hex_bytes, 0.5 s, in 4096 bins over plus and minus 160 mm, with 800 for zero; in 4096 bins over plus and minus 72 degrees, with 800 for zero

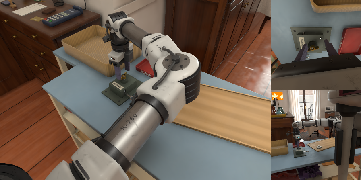R -76 496 624, -1 100 1, 49 -1 87, 58. Base. Camera 576, -3 70 72, 100 5 0

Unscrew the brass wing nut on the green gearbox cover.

7A77647FF7FC7FF7E3796800800800
